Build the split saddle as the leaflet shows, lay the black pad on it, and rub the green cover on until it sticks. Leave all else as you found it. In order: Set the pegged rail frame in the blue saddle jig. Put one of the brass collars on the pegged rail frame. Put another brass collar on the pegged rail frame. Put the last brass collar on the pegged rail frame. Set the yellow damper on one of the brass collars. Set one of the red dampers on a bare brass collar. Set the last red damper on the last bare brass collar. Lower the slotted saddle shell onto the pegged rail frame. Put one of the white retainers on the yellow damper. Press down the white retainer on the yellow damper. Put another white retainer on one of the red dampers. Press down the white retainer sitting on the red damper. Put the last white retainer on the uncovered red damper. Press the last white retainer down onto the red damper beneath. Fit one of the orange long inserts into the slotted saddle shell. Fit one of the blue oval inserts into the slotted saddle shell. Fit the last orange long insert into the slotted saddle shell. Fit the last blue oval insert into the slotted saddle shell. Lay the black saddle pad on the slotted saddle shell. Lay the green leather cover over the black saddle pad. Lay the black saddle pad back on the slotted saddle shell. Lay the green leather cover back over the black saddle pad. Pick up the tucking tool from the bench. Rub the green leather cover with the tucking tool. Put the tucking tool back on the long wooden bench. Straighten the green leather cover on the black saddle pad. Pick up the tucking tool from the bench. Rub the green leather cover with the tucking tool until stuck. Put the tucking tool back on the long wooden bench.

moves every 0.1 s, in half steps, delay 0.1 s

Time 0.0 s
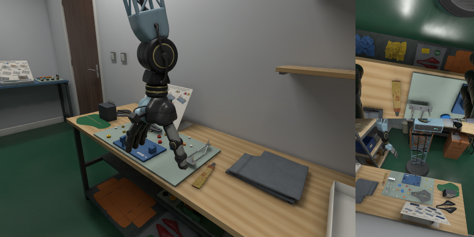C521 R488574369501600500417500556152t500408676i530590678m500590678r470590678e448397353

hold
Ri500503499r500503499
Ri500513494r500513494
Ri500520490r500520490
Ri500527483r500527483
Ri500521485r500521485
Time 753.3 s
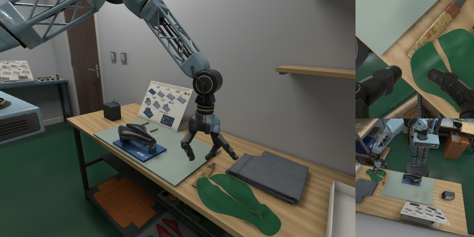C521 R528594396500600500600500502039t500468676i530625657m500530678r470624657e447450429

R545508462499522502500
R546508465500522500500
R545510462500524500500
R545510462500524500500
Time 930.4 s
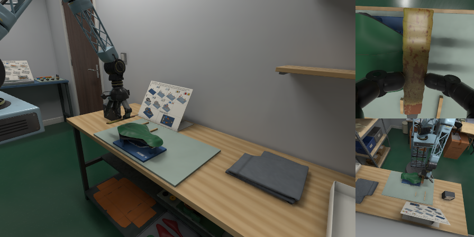C521 R429595488510599491426514566025t500475657i530626656m500523661r470627655e379427454

R534514476
R520518487
R508520495
R502518501
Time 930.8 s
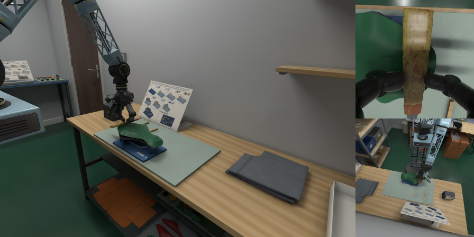C521 R434598485509599492426512566025t500475657i530626656m500523661r470627655e385429454

R500514500
R500508500
R500506500
hold
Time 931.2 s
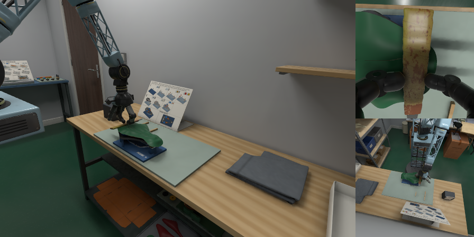C521 R434600485509599492426512566026t500475657i530626656m500524661r470627655e385430455

hold
hold
R496506502
hold
R505504496
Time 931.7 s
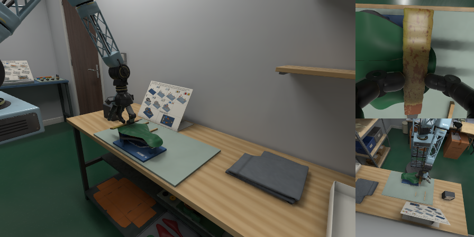C521 R433600486509599492426512566026t500475657i530626656m500524661r470627655e385430455

R516502486502500501500
R526498474502500504500
R534496465504500505500
R536498466506500506500
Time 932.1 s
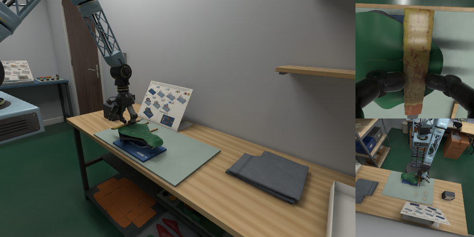C521 R438599482508599494425510566026t500475657i530626656m500524660r470627655e391428451

R526502474504500505500
R507506493
R486508510497500498500
R473512523494500494500
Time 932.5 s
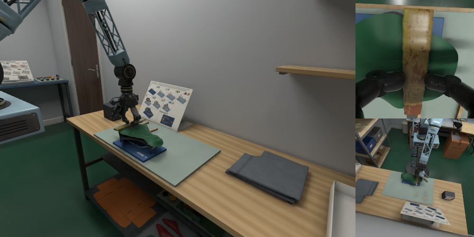C521 R440598480506600495425508566026t500474657i530626656m500523659r470627655e394427449

R465514530494500494500
R468512527496500495500
R478510519
R496506502
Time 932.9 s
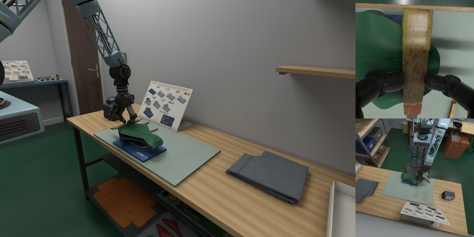C521 R434600485510599493426512566026t500474657i530626656m500523660r470627655e386429454

R514502485499500502500
R530498472502500504500e535494482
R540496464506500506500m500486494e553490469
R537498464506500509500
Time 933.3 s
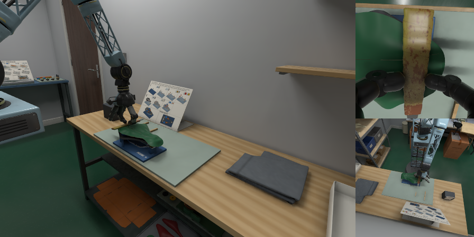C521 R438599481508600494425509566026t500475657i530626656m500524660r470627655e391428451

R531500470505500508500
R519504481
hold
hold
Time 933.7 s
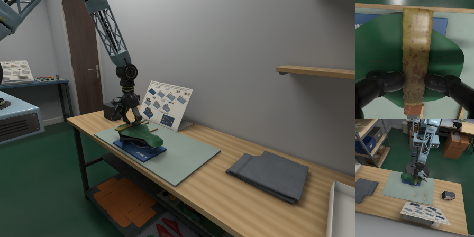C521 R442598477504600497425505566026t500474657i530626656m500523660r470627655e399426446

R503496495500502500500
R508490495501502503500
R523488508494500510500
R538486522485500516500
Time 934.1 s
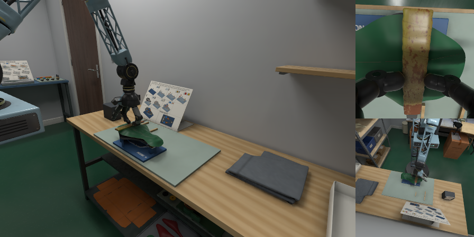C521 R445596477501600495425504566025t500474658i530626656m500523661r470627655e401426445

R545494531480500520500
R543500532480500520500
R541506528483500520500
R533510526485500516500
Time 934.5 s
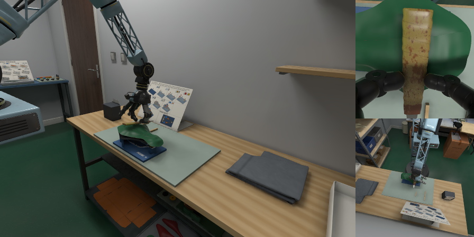C521 R453596483486597481425502566025t500474658i530626656m500523661r470627655e410436451

R519512515491500511500
R504512505
R498508496
R499506497
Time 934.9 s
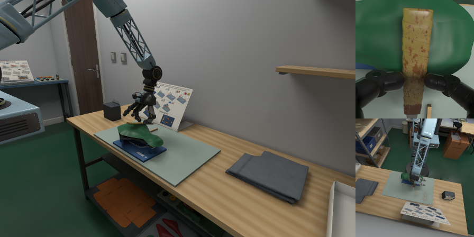C521 R455598485482596477424501565025t500474658i530626656m500523661r470627655e413442454

hold
hold
hold
hold
R497502501498500499500
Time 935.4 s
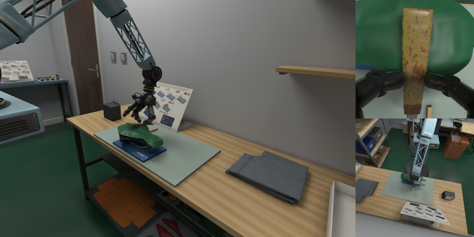C521 R456599485482596478424501565025t500474658i530626656m500523660r470627655e413442454

R491504504
R483504508498500496500
R475504513496498495500e467504522
R469506516494498494500
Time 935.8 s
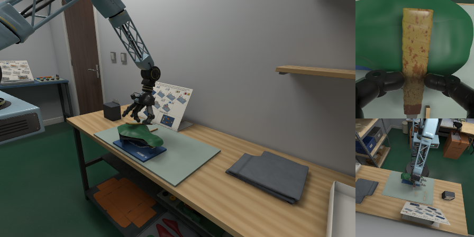C521 R453599487484596476424504565025t500474658i530626656m500523660r470627655e410442456

R465508518494498494500
R469508516494498494500
R471508515496498495500
R475508513
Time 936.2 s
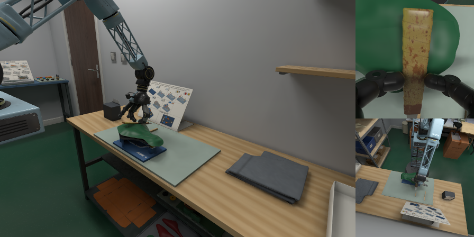C521 R447600490488595472424510564026t500474657i530626656m500523661r470627655e403443461

R481506507498498499500
hold
hold
hold
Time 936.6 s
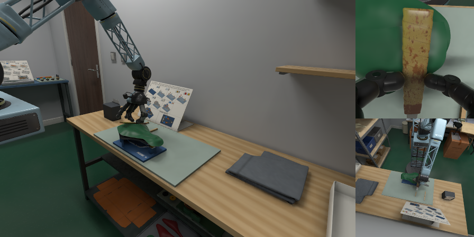C521 R444600491489595471423511563026t500474657i530626656m500523661r470627655e401443462

R502494501
R507486500
R521482492503502502500
R535484482506504506500
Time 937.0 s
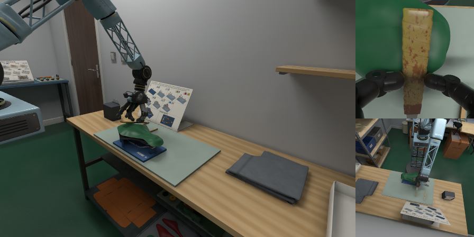C521 R446598491489595472423510564025t500474658i530626656m500523661r470627655e402442460

R545490474506504509500
R545496474506502509500
R534502479507502507500
R521508482
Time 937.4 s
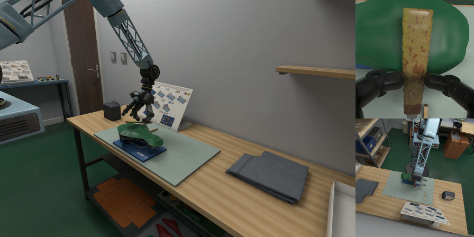C521 R455597486482596477424502565025t500474658i530626656m500523661r470627655e412441454

R510510488503502502500
R508510491
R513506487502502504500e514504497
R519504481504502505500
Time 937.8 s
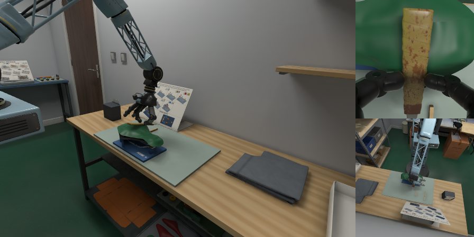C521 R457599484480596479425499566026t500474658i530626656m500523660r470627655e415442453

R523504475506502506500
R525504468506504509500
R525508464505504508500
R524510463504502505500
